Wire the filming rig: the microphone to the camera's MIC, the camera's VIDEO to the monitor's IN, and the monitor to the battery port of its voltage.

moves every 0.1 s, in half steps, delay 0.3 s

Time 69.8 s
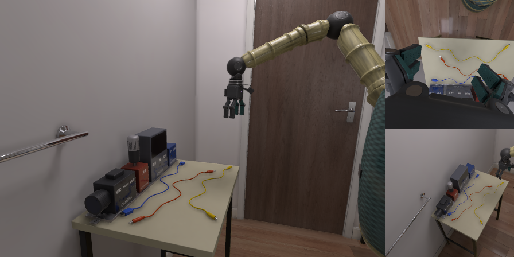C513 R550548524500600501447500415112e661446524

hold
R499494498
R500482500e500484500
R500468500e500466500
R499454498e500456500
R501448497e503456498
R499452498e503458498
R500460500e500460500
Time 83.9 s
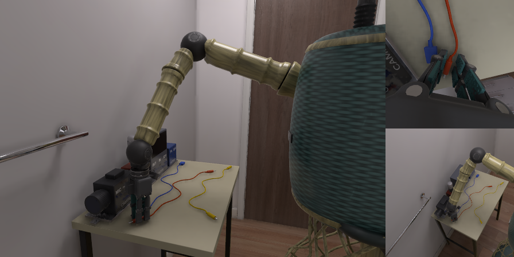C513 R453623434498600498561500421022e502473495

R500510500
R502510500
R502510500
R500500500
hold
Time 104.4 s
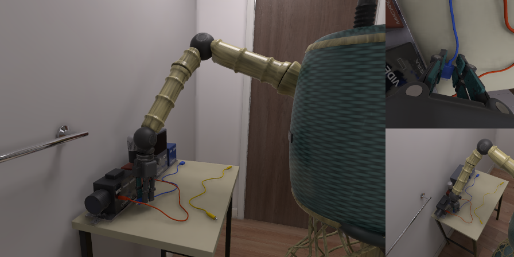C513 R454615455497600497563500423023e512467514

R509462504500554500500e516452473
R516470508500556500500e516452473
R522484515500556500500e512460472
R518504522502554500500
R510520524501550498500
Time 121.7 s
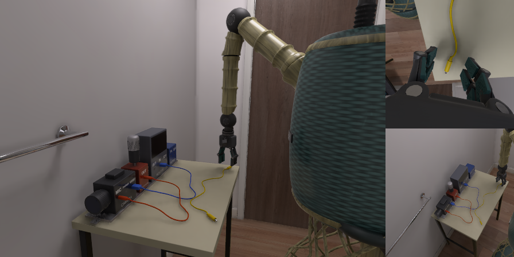C513 R548616554502600503422500562064e553440541

R500522502
R501508498500500500470
R501502496
hold
R500502500
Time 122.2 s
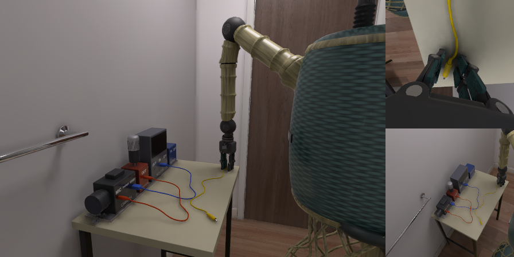C513 R548625556502600502422500563027e549447545

hold
hold
R490480502
R481458507500494500500
R473446509500474500500
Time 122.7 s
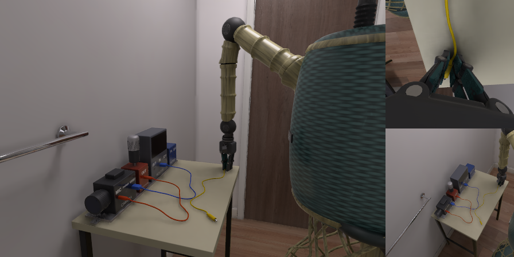C513 R548625555502600502422500563012e549448545

R467444510500456500500e544456493
R460452512500448500500e546466503
R456464515500446500500e544480512
R453476518500444500500e542492519
R449482519500442500500e540502527
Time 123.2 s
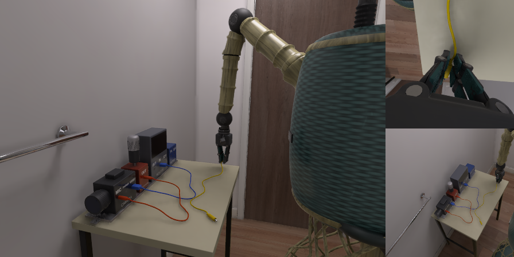C513 R540612558501600503408500538012e559437543

R449488517500444502500e537512534
R447494517500444502500e532520537
R447498517500444502500e531528542
R447500517500444502500e531532544
R447500519500444502500
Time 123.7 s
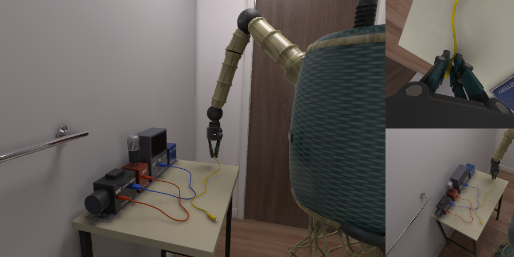C513 R527608563500600503401500484012e569438551

R447500517500444502500
R447500517500444502500
R447502517500444500500e525548541
R447502517500444500500e520552540
R447502517500444502500e515550535
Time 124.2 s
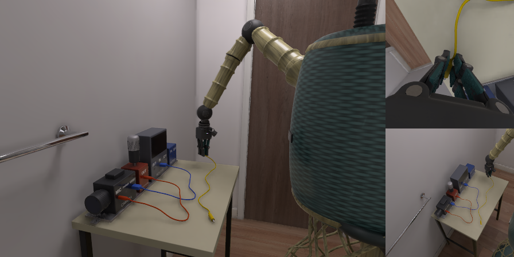C513 R512608569498600503423500436012e577448563

R445502518500446502500
R440504517500452502500
R442504516500468502500
R452506514
R473502507500498502500
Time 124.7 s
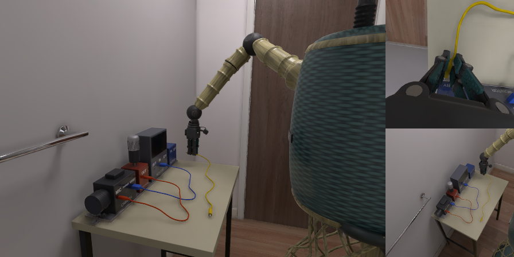C513 R498608574497600501461500408012e580460571

hold
hold
R501498498500500500500
hold
R498500499
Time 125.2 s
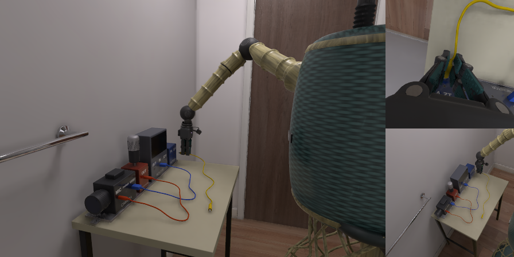C513 R490609576496600501470500404012e576466572

R487500497
R477500497e485512499
R473500498
R480502501
R484500502
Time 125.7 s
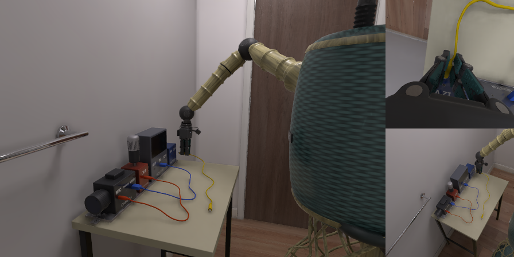C513 R488610576496600501471500404012e575466572

R488498503
R488498503
R486498503500500502500
R486500503
hold
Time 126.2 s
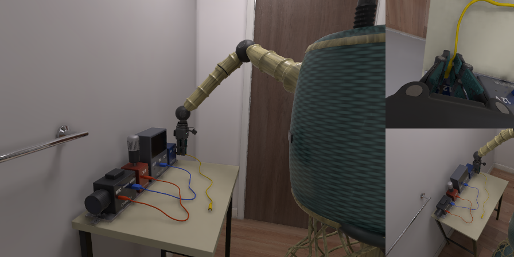C513 R483610577496600501471500404012e571468571

hold
R486500503500500502500
R479500505
R475500506501500504500
R475500506503500505500
R473500507
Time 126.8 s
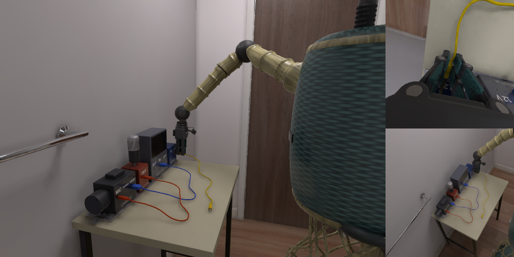C513 R482610577496600501471499404012e570469571

hold
R477500506
R484500504501500504500
R494500500
R501500498500500502500e512500505
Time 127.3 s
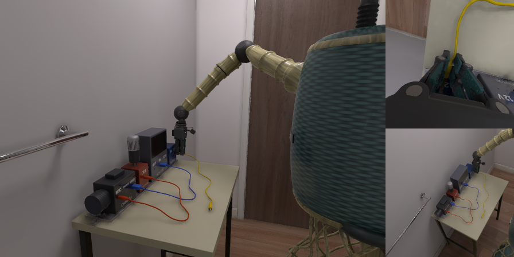C513 R481610577497600501471500404012e569470571

R503500497
hold
hold
R501500498500500500516
R501500498
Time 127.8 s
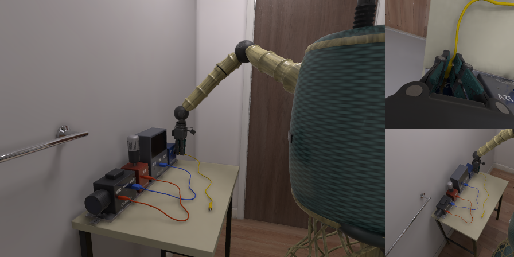C513 R481610577496600501471500404012e570469571

R500498498
R503494495
R513480485
R527468469500498500536
R539466441500488500500
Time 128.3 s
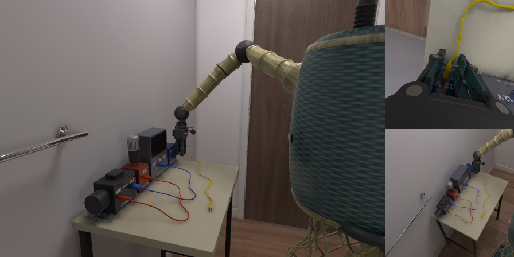C513 R481610577496600501470500404028e570469571

R545472415500478500500e526458489
R539486398500464500500e516468490
R531498391500450500500e501480489
R529506392498442500500
R529508392499442502500
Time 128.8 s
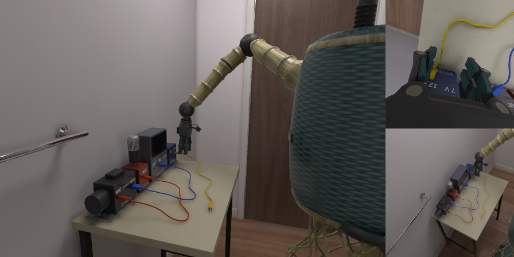C513 R491603562495600501482500402064e577458568

R531508391499442502500e480490486
R529506390499442502500e479496489
R529506390498442500500e472498486
R529508390496442501500e465498482
R529508390496442501500e459498477
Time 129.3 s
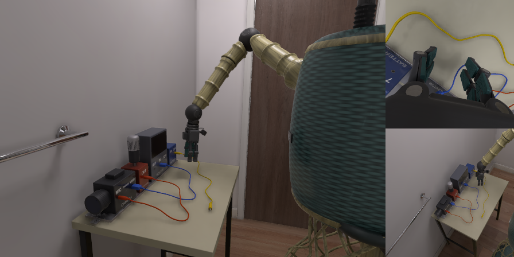C513 R499605533494600498536500407064e572455564

R529506392496444501500e454498472
R529506392496444501500e447500470
R527508392496442501500e442502465
R527510392496442501500e436506458
R528512394496446501500e431508453
